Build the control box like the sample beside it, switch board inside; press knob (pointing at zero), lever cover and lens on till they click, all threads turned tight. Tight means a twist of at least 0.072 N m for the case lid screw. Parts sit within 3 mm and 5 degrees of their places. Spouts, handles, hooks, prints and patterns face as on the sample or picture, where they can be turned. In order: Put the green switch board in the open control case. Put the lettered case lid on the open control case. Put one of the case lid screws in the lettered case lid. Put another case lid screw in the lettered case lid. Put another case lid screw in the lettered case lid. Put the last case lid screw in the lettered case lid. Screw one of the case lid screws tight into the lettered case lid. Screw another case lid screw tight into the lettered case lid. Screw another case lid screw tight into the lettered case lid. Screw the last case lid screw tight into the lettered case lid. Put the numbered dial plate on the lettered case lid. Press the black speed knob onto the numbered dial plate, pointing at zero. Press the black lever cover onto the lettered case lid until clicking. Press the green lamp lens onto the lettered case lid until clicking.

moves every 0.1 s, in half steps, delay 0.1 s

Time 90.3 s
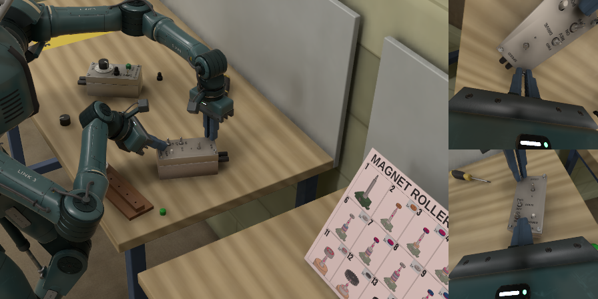C539 R468793614567565534546500411000e432763520 L497793626501600500434501575008e447740682

L501504502501610502500
L503504501501610502500
L503504501500610500500
L503504501500608500500
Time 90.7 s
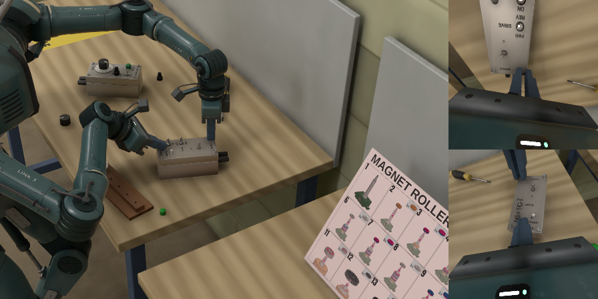C539 R468793614567565534546500411000e432763520 L497793626500600500508500600008e447739682

L503504501500602500505
L502504499500566500500
hold
hold
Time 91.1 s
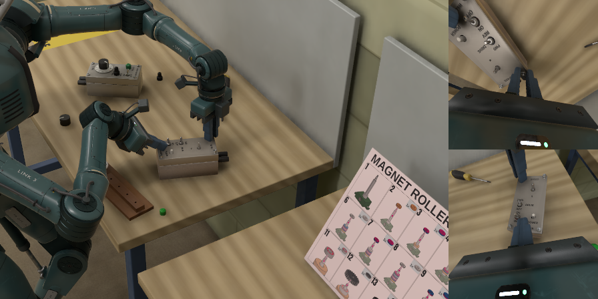C539 R468793614567565534546500411000e432763520 L497794626500600500562500578013e447739682

L501500502
hold
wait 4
L503502498
hold
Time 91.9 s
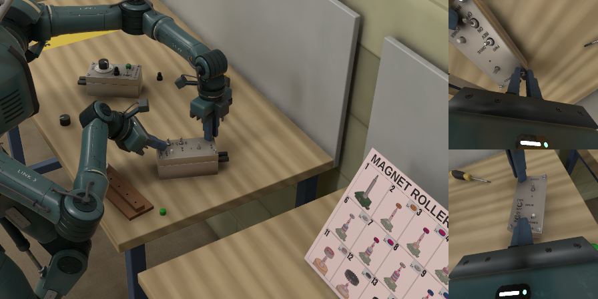C539 R468793614567565534546500411000e432763520 L497794626500600500562500578013e447739683

hold
hold
L501502502500454500500
L501502502500408500500
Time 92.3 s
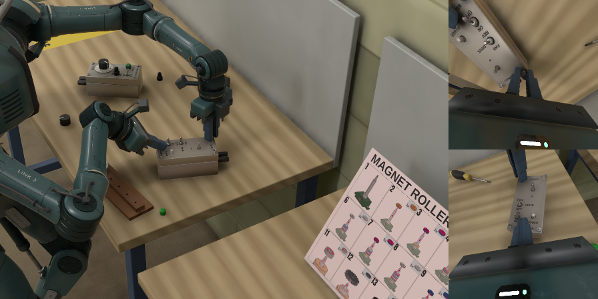C539 R468793614567565534546500411000e432763520 L497794626500600500562500578013e447739682

L500502500500390500500
L502502499500390500500
L502500499500388500500
L503500501500388500500
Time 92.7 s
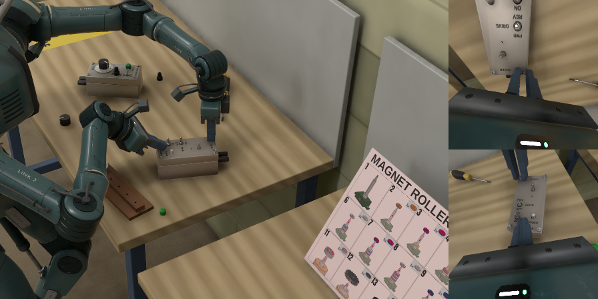C539 R468793614567565534546500411000e432763520 L497794626501600500483500599013e447740682

L503500501500388500500
L502502499498388501500
L500502500500388500500
L501502502500388500500
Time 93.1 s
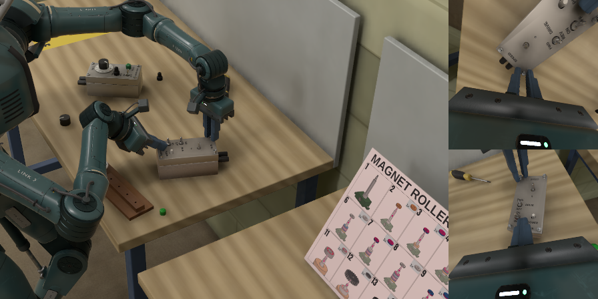C539 R468793614567565534546500411000e432763520 L497794626500600500421500562013e447740682

L503500501500388500500
L503500501500388500500
L500502500500388500500
L500502500500388500500
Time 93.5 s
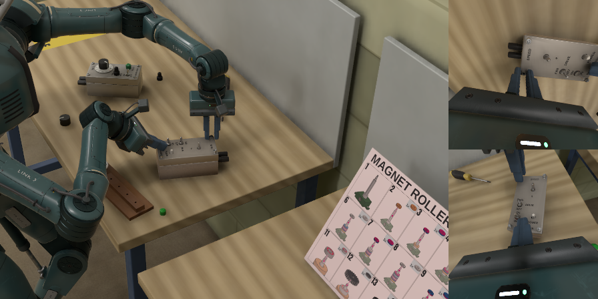C539 R468793614567565534546500411000e432763520 L497794626500600500404500473013e447741682

L502502499500388500500
L502500499500388500500e500498500
L503500501500388500500
L503500501499388498500
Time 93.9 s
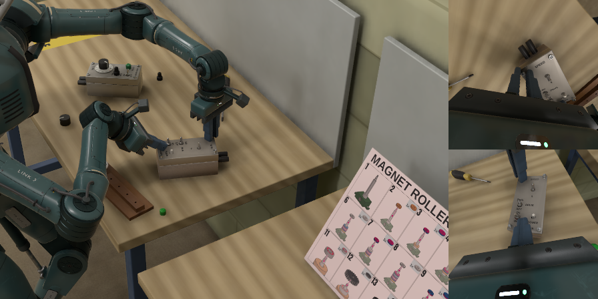C539 R468793614567565534546500411000e432763520 L497794626500600500455500411013e447742682

L500502500500388500500
L500500500500388500500
L503500501500388500500
L503502501500388500500
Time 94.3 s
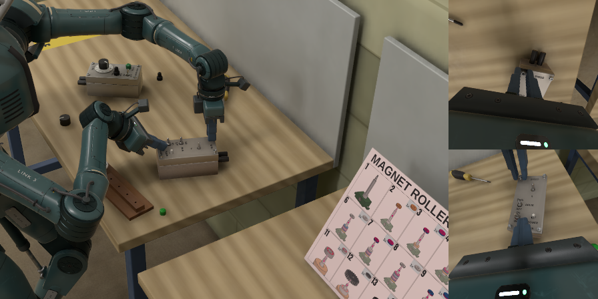C539 R468793614567565534546500411000e432763520 L497793626500600500526500403013e446743682

L502502499500388500500
L500502500500388500500
L500502500500388500500
L503502501500388500500
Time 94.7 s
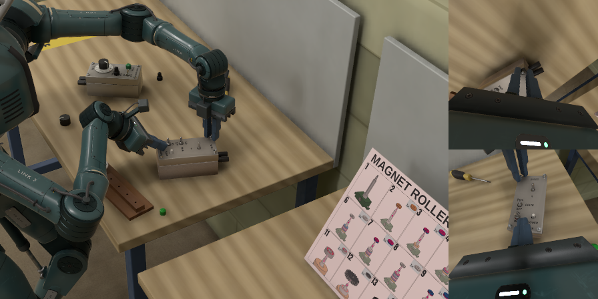C539 R468793614567565534546500411000e432763520 L497794626501600500593499463013e446744682

L502500499500388500500
L502500499500396500500
L500502500500434500500
hold
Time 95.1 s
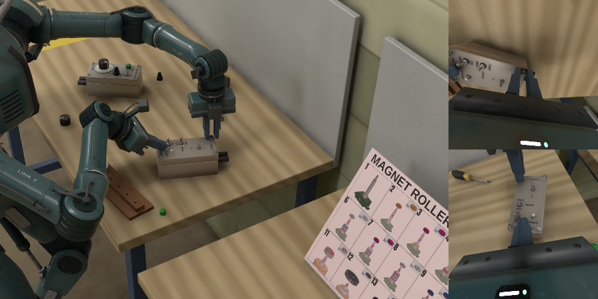C539 R468793614567565534546500411000e432763520 L497793626501600500592499538013e446746681

hold
L503500501498500501496
hold
hold
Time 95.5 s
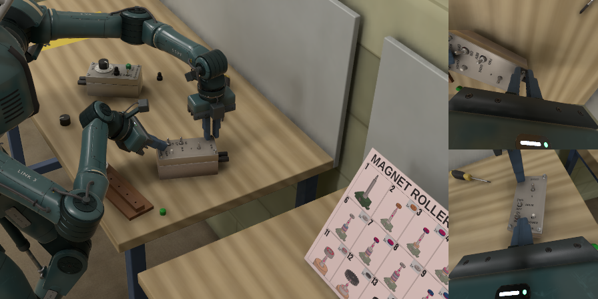C539 R468793614567565534546500411000e432763520 L497793626500600500591500543009e446746681

L503502501500500500497
hold
hold
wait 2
L503502501502548499500
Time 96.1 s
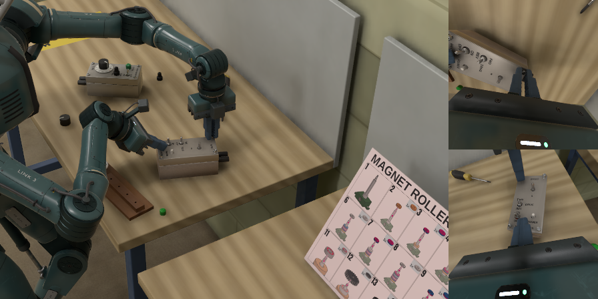C539 R468793614567565534546500411000e432763520 L497793626500600500590500543008e446746681

L503502501502594499500
L503502501500610500500
L503502501500610500500
L503502501500612500500
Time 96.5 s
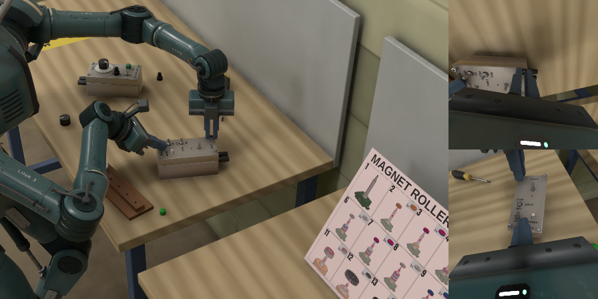C539 R468793614567565534546500411000e432763520 L497793626500600500599500490008e446745682

L503502501500612500500
L503502501500612500500
L503502501502612499500
L503502501502612499500
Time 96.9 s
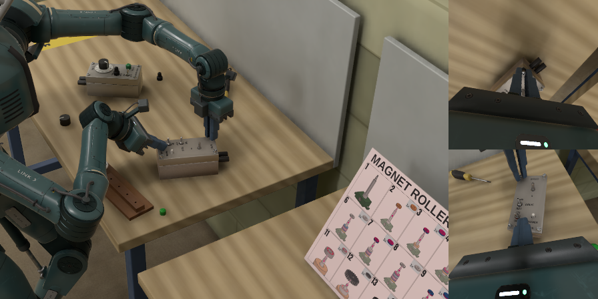C539 R468793614567565534546500411000e432763520 L497793626500600500551500414008e446743682

L503502501500612500500
L503502501501612502500
L502502499500612500500
L502502499500612500500
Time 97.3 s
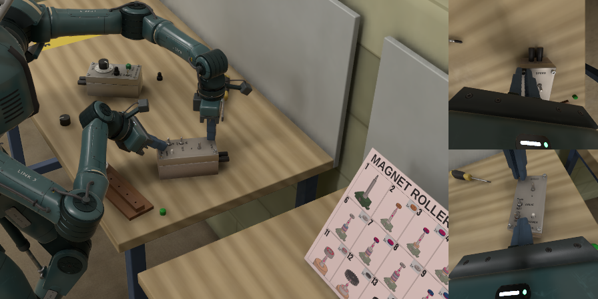C539 R468793614567565534546500411000e432763520 L497793626500600500471500404008e447742682

L502502499500612500500
L502502499500612500500
L502502499500612500500
L500502500500612500500
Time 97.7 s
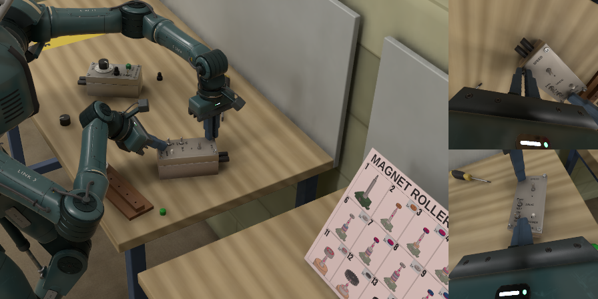C539 R468793614567565534546500411000e432763520 L497793626501600500415500448008e447741682

L500502500500612500500
L500502500501612502500
L500502500501612502500
L500502500500610500500
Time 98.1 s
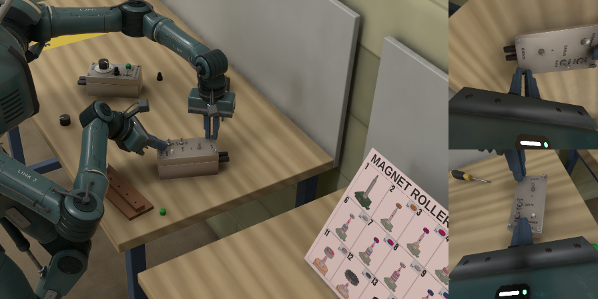C539 R468793614567565534546500411000e432763520 L497793626500600500407500538008e447740682

L500502500500612500500
L500502500501612502500
L502502499501612502500
L500502500501612502500
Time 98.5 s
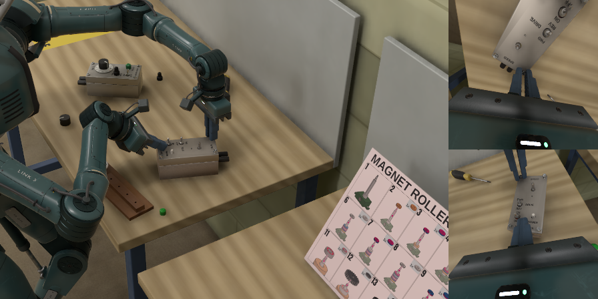C539 R468793614567565534546500411000e432763520 L497793626501600500456500590008e447739682

L500502500500612500500
L500502500500612500500
L500502500501604502505
L500502500501566502500
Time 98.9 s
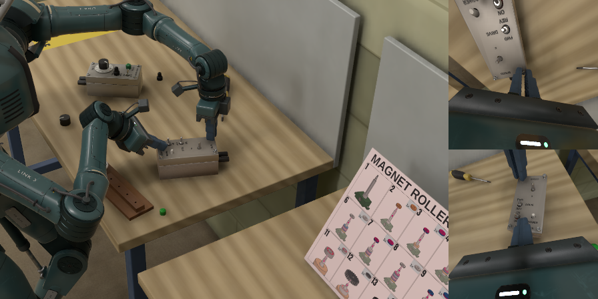C539 R468793614567565534546500411000e432763520 L497793626501600500537500593008e447739682

L503502501
hold
hold
hold
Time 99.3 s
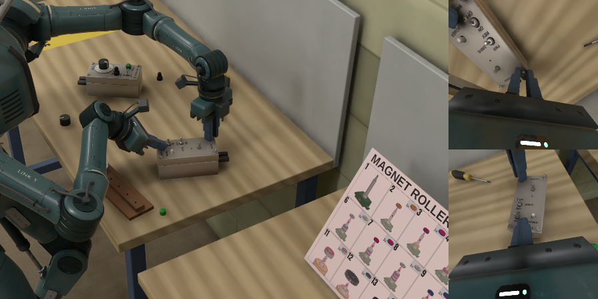C539 R468793614567565534546500411000e432763520 L497794626500600500562500579013e447739682

L503500501500454500500
L503500501500408500500
L500502500500390500500
L500502500500388500500
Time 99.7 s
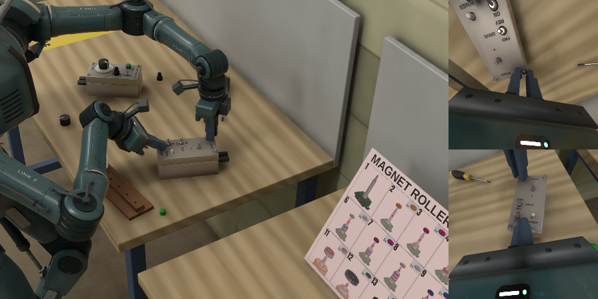C539 R468793614567565534546500411000e432763520 L497793626500600500523500597013e447739682

L503502501500388500500
L503502501500388500500
L502500499500388500500
L502500499499388498500
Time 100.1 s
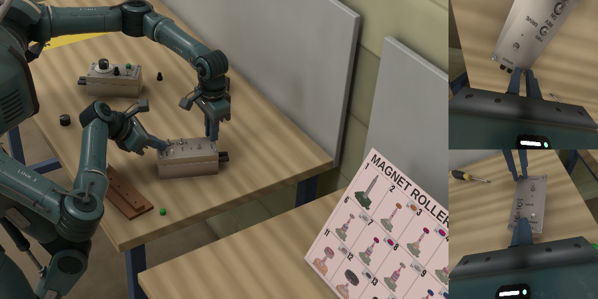C539 R468793614567565534546500411000e432763520 L497794626500600501444500583013e447740682

L502502499499388498500
L501502502500388500500
L501500502500390500500
L502500499500390500500
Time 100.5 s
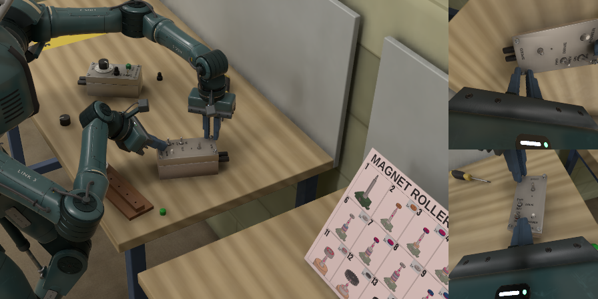C539 R468793614567565534546500411000e432763520 L497794626500600500401500514013e447741682

L502502499500388500500e500496500
L502502499500388500500
L503500501500388500500
L503502501500388500500
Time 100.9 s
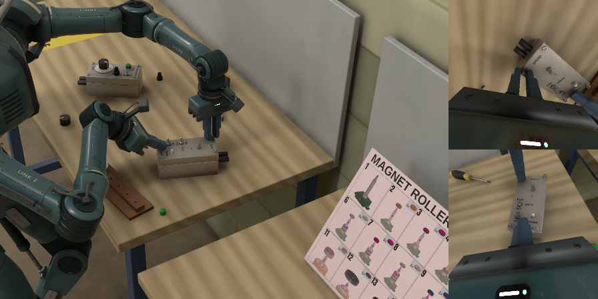C539 R468793614567565534546500411000e432763520 L497793626500600500423500437013e447740682

L501502502500388500500
L500502500499388498500
L502502499499388498500
L503502501500388500500
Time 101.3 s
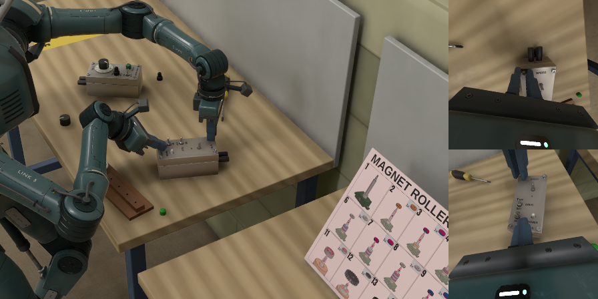C539 R468793614567565534546500411000e432763520 L497794626501600500495500400013e447742682

L503500501500388500500
L502500499500388500500
L500500500500388500500
L500502500500388500500
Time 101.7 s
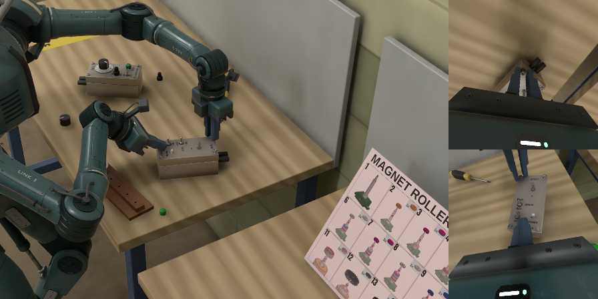C539 R468793614567565534546500411000e432763520 L497793626501600500577500436013e447743682

L503502501500388500500
L503502501500388500500
L502502499500388500500
L502502499498396501500
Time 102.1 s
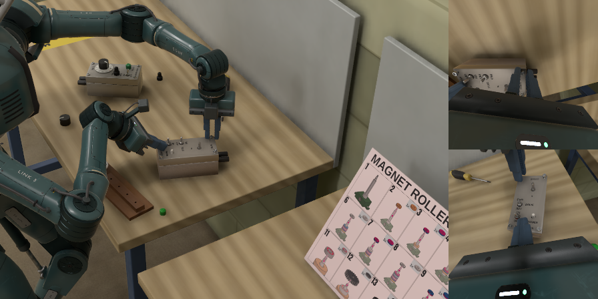C539 R468793614567565534546500411000e432763520 L497794626501600501600499504013e446744681

L502500499498434501500
L501500502500476500500
hold
L501502502500500500496
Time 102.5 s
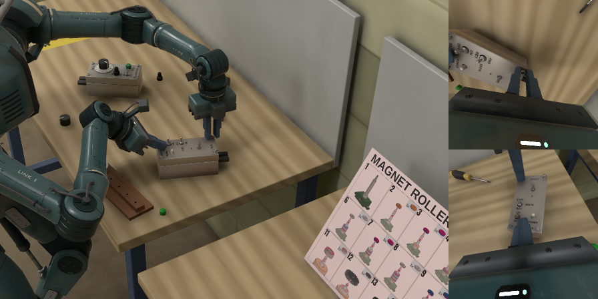C539 R468793614567565534546500411000e432763520 L497793626500600500590500543013e446745681

hold
L503502501500500500497
hold
hold
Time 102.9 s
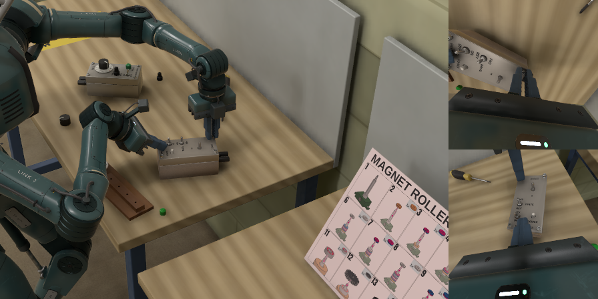C539 R468793614567565534546500411000e432763520 L497793626500600500590500543008e446745681

hold
L503502501500546500500
L503504501500592500500
L503504501500610500500
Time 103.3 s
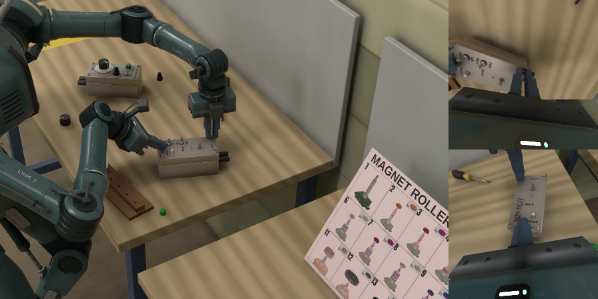C539 R468793614567565534546500411000e432763520 L497793626500600500598500521008e446745681

L503502501500612500500
L503504501500612500500
L503504501502612499500
L503504501502612499500
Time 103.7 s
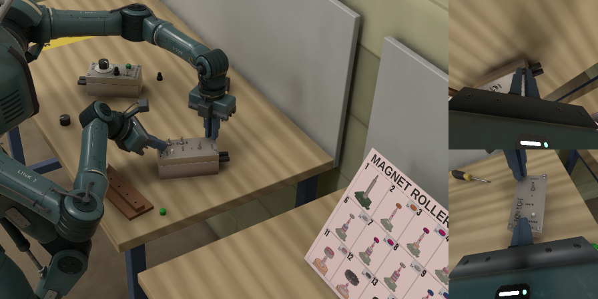C539 R468793614567565534546500411000e432763520 L497793626500600500575500434008e447743682

L503504501500612500500
L503504501500612500500
L503504501500612500500
L503504501500612500500
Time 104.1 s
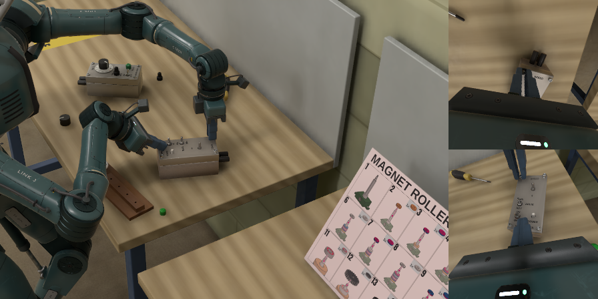C539 R468793614567565534546500411000e432763520 L497793626501600500513500401008e447742682

L503504501500612500500
L503504501500612500500
L503504501501612502500
L503504501501612502500
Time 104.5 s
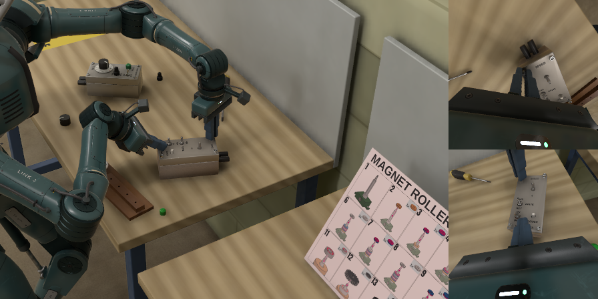C539 R468793614567565534546500411000e432763520 L497793626500600500435500424008e447741682

L503504501500612500500
L503504501500612500500
L503504501500612500500
L503504501500612500500
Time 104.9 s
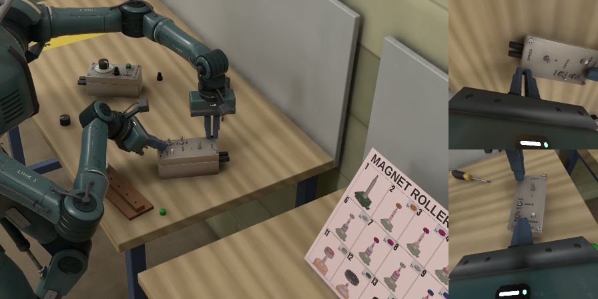C539 R468793614567565534546500411000e432763520 L497793626500600500400500497008e447740682

L503504501500612500500
L503504501500612500500
L503504501500612500500
L503504501500612500500
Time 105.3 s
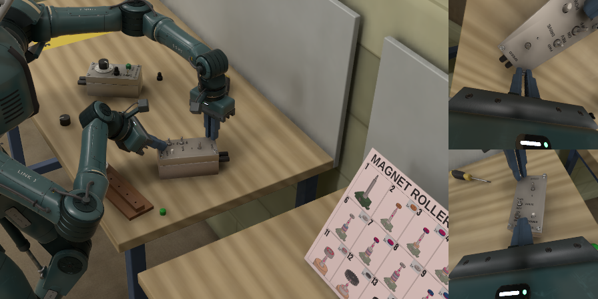C539 R468793614567565534546500411000e432763520 L497793626501600500430500571008e447740682

L503504501500612500500
L503504501501612502500
L503504501501612502500
L503504501500612500500
